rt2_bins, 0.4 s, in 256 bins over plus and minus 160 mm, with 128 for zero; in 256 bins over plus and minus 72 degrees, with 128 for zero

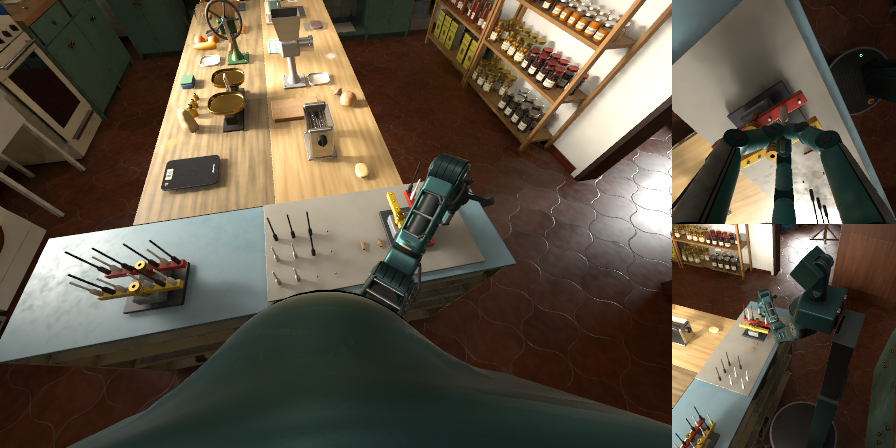R 466 -330 174, 0 -1 -100, -54 84 -1, 0, tips 0 -8 152, 6 4 152, -9 5 152. Base. Camera 98 -7 774, 53 -5 -85, -10 -100 0

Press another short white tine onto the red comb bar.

0 128 128 134 128 128 128 252 129 120 131 135 130 131 119 136 134 128 128 128
